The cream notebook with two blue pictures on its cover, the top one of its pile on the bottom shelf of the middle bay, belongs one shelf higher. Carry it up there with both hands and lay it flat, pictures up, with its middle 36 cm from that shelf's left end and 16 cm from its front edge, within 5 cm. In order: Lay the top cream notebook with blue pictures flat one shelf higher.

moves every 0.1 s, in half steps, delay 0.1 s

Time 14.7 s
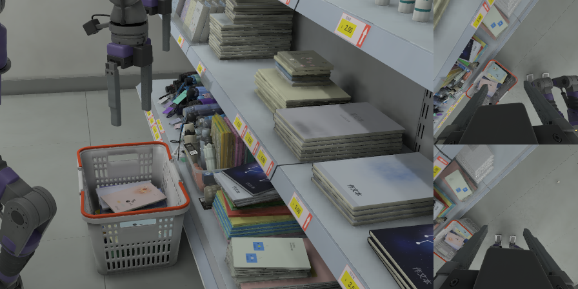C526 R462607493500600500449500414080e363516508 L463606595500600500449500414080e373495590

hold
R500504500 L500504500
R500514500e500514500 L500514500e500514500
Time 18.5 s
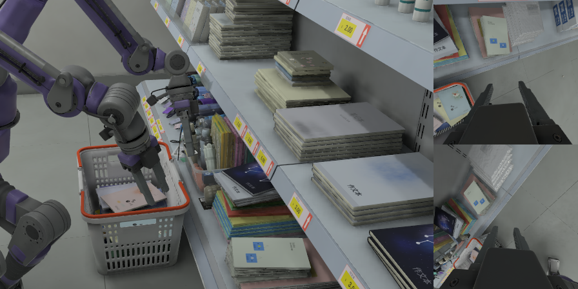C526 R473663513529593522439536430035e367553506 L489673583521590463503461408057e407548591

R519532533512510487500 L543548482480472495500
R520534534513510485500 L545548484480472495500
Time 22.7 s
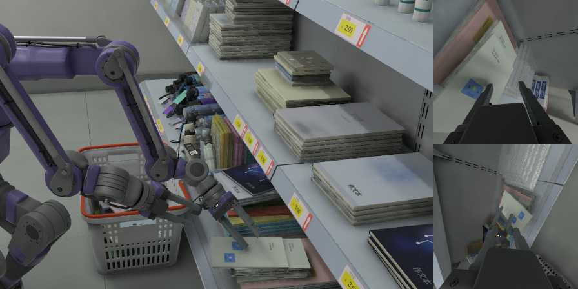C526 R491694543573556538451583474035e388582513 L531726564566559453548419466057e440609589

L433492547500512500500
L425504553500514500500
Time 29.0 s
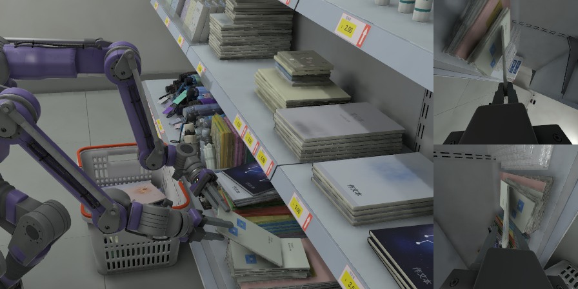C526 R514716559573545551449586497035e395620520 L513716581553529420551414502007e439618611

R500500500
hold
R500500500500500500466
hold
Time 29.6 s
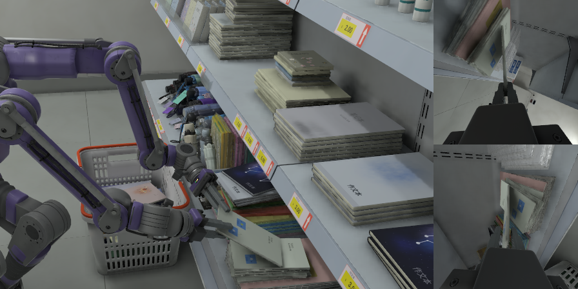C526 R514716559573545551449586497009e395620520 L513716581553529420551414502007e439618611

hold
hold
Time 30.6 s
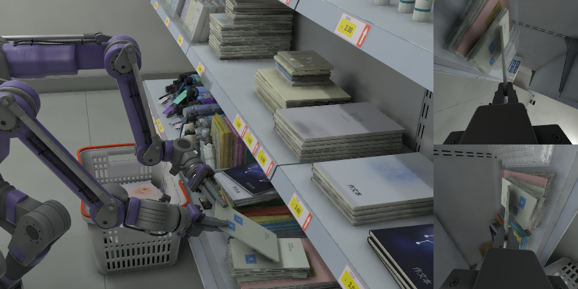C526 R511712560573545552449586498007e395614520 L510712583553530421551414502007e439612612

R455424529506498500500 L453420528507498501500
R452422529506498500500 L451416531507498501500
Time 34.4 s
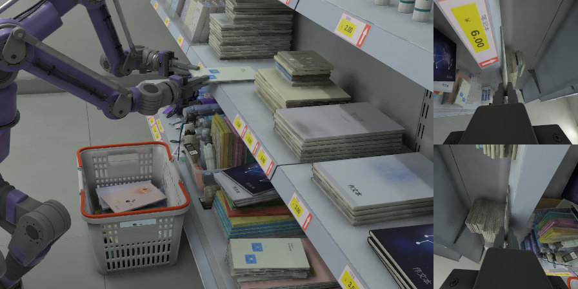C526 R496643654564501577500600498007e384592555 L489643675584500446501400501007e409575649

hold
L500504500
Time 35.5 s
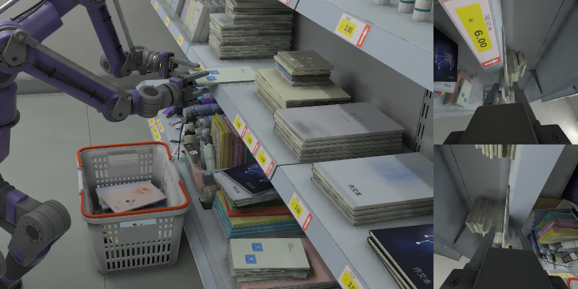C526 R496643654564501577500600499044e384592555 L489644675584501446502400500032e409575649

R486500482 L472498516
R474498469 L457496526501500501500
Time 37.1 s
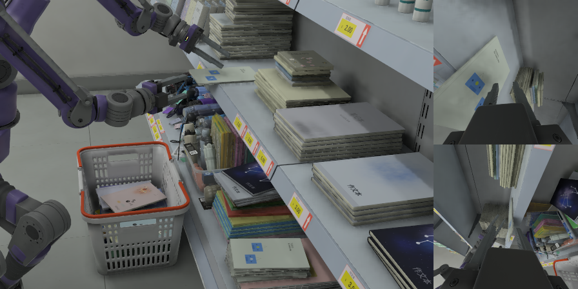C526 R481635619564501577500600499044e379568536 L511634667585548479546412489032e405549618

L501524501
L507512504
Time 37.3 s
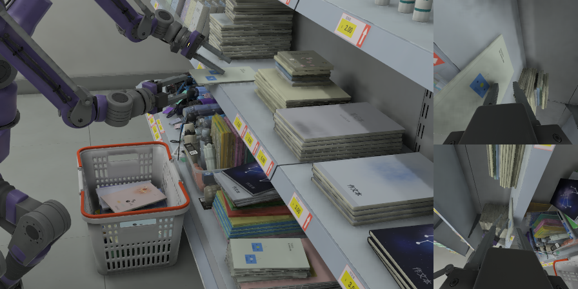C526 R481635619564501577500600499044e379568536 L511637667586547479546412490030e406550619

L519512506
L535510512
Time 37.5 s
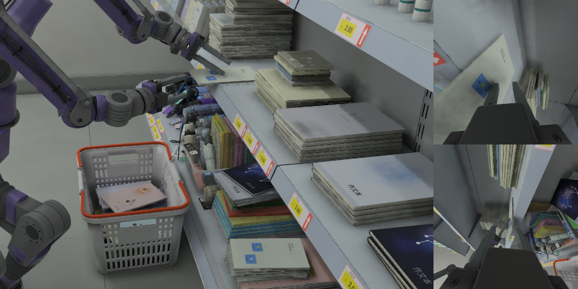C526 R481635619564501577500600499044e379568536 L512637668586547479546412490029e406551620

L549510517
L558510520
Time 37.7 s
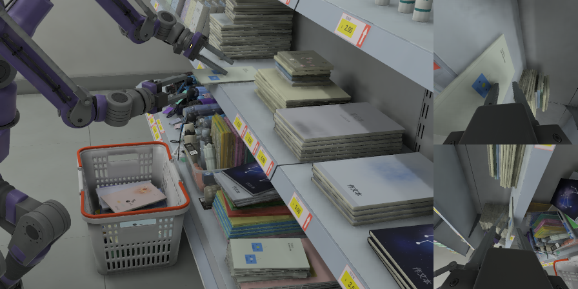C526 R481635619564501577500600499044e379568536 L516637669586547479546412490030e408553621

L558510520
L559512521
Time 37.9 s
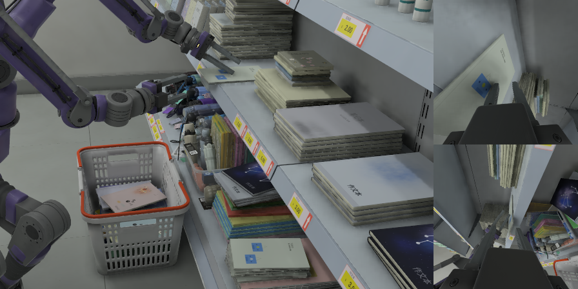C526 R481635619564501577500600499044e379568536 L521637671586547479546412490030e410554622

L559512521
L558512520
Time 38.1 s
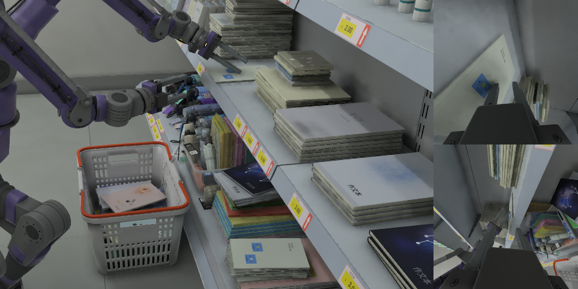C526 R481635619564501577500600499044e379568536 L526637673586547479546412490029e412558624

L553512519
L543512515
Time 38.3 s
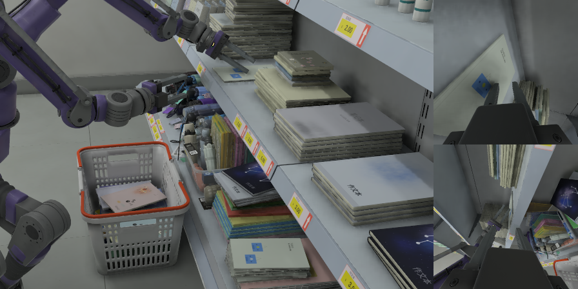C526 R481635619564501577500600499044e379568536 L532637675586547479546412490029e414561626

L529510510
L513504506
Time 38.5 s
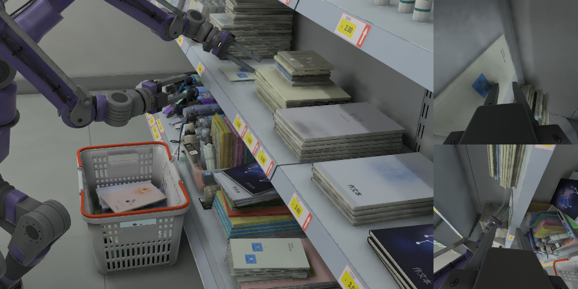C526 R481635619564501577500600499044e379568536 L537637677586547479546412490029e417565628

L502494504
L493478505
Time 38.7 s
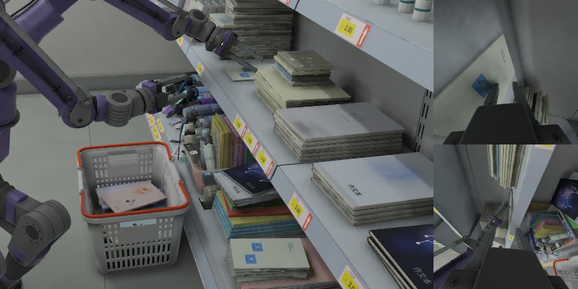C526 R481635619564501577500600499044e379568536 L538637677586547479546412490031e416564627

L487462505
L487464502
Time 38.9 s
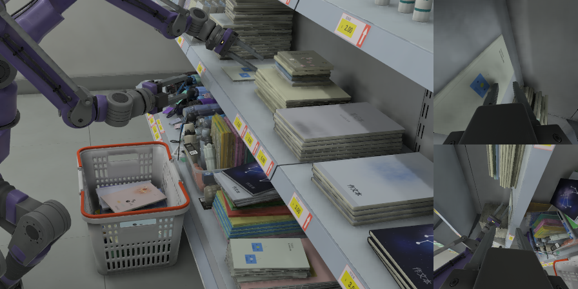C526 R481636620564501577500600499044e379568536 L538635678585548479546412490032e416563627

L492476500
hold
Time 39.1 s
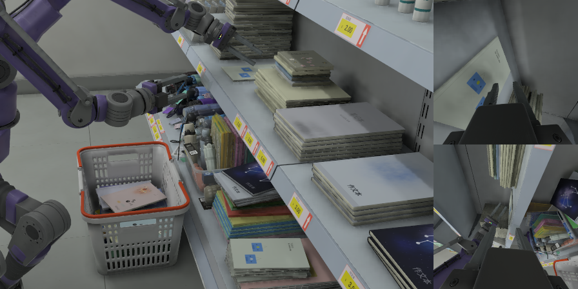C526 R481635620564501577500600499044e379568536 L536631678585548479546412489032e414561626

L499496501
hold
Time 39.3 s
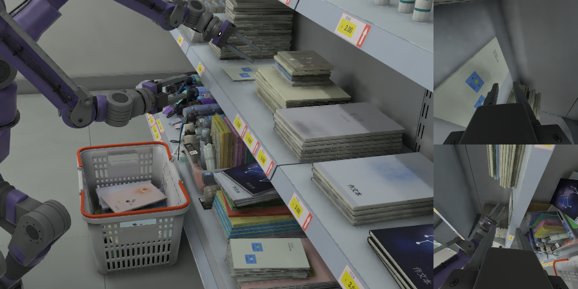C526 R481635620564501577500600499044e379568536 L536630678585548479546412489032e413560626

hold
L494494497500500500528
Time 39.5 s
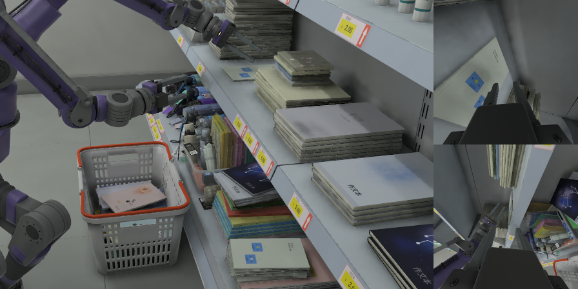C526 R481635620564501577500600499044e379568536 L536629678585548479546412489032e413560626

L484486497
L467472492
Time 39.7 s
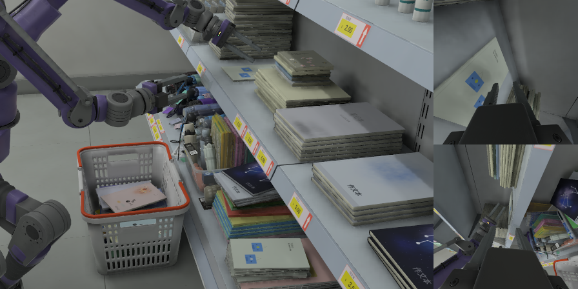C526 R481636620564501577500600499044e379568536 L535629678585548479546412489032e413560626

L451464488
L433466485
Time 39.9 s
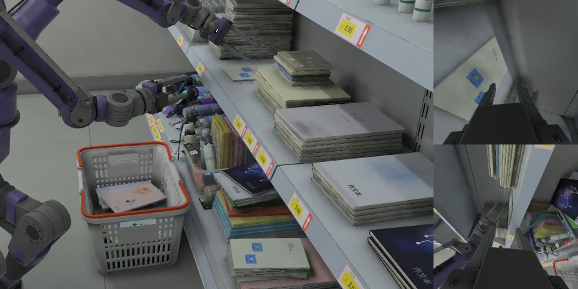C526 R481636620564501577500600499044e379568536 L530625677585548479546412489058e409554622

L420472484
L411478485
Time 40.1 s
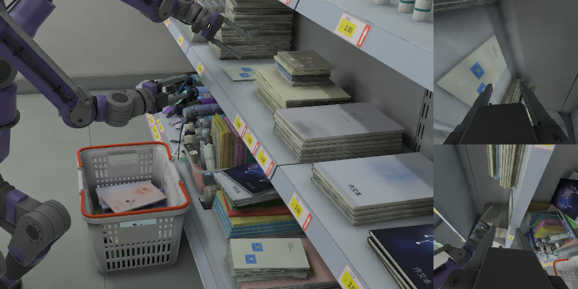C526 R481635620564501577500600499044e379568536 L525622676586548480546412489060e407551621

L410484483
L416488486
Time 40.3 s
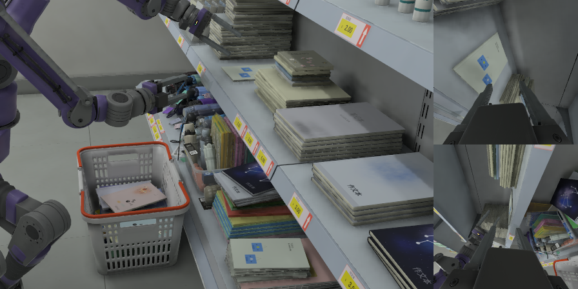C526 R481635620564501577500600499044e379568536 L515620674586547480546412489060e401546617

L426490487
L444492490
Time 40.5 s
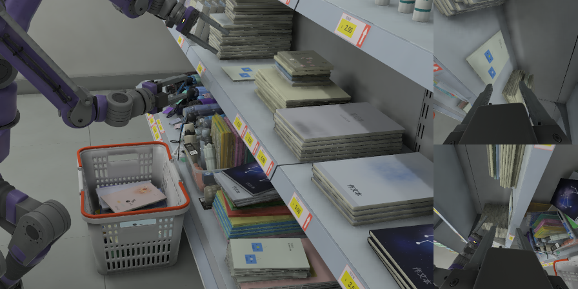C526 R481635620564501577500600499044e379568536 L503618672586547480546412490060e395541612

L466494493
L484498497
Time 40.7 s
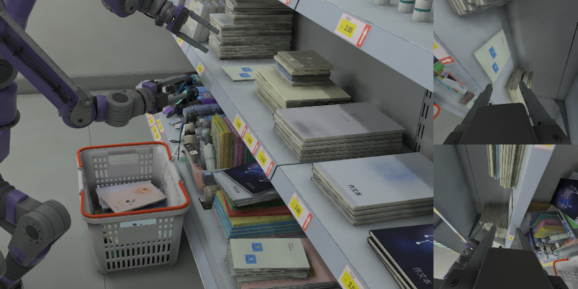C526 R481635620564501577500600499044e379568536 L499617671586547480546412489060e394540611

hold
hold
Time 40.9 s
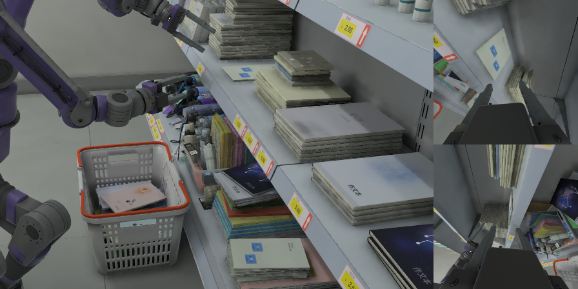C526 R481635620564501577500600499044e379568536 L497617670586548479546412489060e393539611

hold
hold
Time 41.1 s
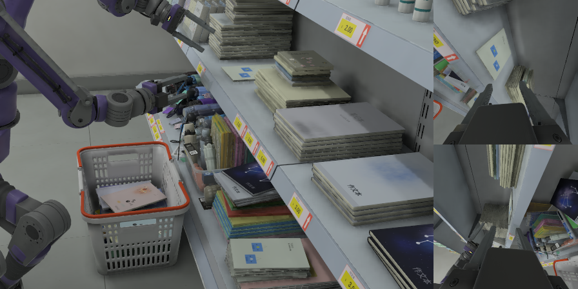C526 R481635620564501577500600499044e379568536 L496617671585548479546412489060e393539611

hold
hold
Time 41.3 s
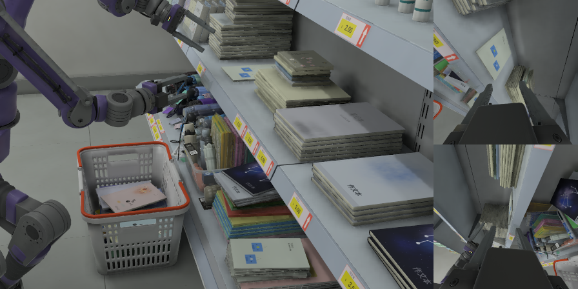C526 R481635620564501577500600499044e379568536 L497617671585548479546412489060e393539611

hold
hold
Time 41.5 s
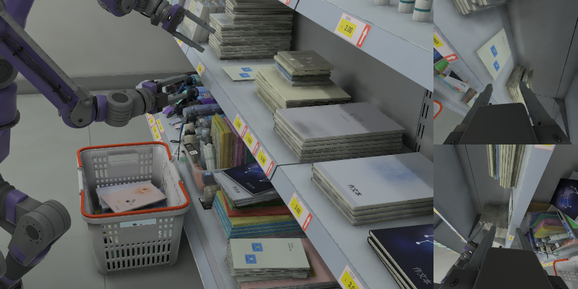C526 R481635620564501577500600499044e379568536 L497617671585548479546412489060e393539611

hold
hold
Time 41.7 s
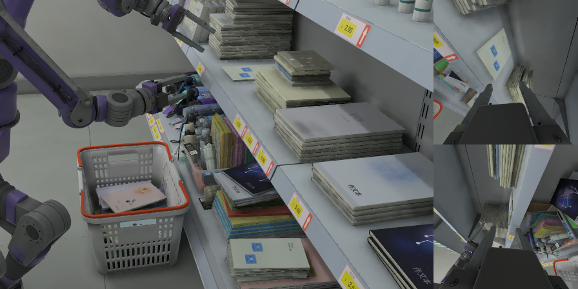C526 R481635620564501577500600499044e379568536 L497617671585548479546412489060e393539611

done
